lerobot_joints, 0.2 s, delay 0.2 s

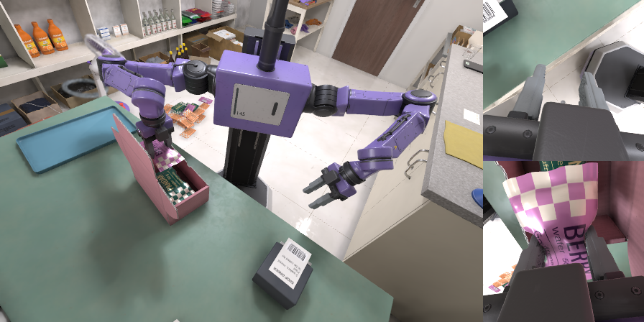R joints 75 85 123 134 -30 -131 48, 352 -302 931, -1 0 -100, 77 -64 -1, 51. L joints 151 70 34 123 -35 -67 -21, 442 201 934, 14 -52 -84, -96 -27 0, 44. Torso joints 635. Base. Camera 851 -50 1502, -67 3 -74, -11 98 14
{"right_j1.pos": 74.9, "right_j2.pos": 84.5, "right_j3.pos": 123.2, "right_j4.pos": 133.8, "right_j5.pos": -29.9, "right_j6.pos": -131.5, "right_j7.pos": 48.2, "right_grip.pos": 54, "left_j1.pos": 151.1, "left_j2.pos": 70.5, "left_j3.pos": 33.9, "left_j4.pos": 122.9, "left_j5.pos": -35.3, "left_j6.pos": -66.7, "left_j7.pos": -20.9, "left_grip.pos": 47, "t1.pos": 635.5, "forward.pos": 0.0, "left.pos": 0.0, "turn_left.pos": 0.0}

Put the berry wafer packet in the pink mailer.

{"right_j1.pos": 80.7, "right_j2.pos": 68.0, "right_j3.pos": 116.4, "right_j4.pos": 126.4, "right_j5.pos": -31.9, "right_j6.pos": -135.1, "right_j7.pos": 59.5, "right_grip.pos": 54, "left_j1.pos": 151.4, "left_j2.pos": 70.5, "left_j3.pos": 34.0, "left_j4.pos": 123.1, "left_j5.pos": -35.1, "left_j6.pos": -66.9, "left_j7.pos": -20.7, "left_grip.pos": 47, "t1.pos": 634.2, "forward.pos": 0.0, "left.pos": 0.0, "turn_left.pos": 0.0}
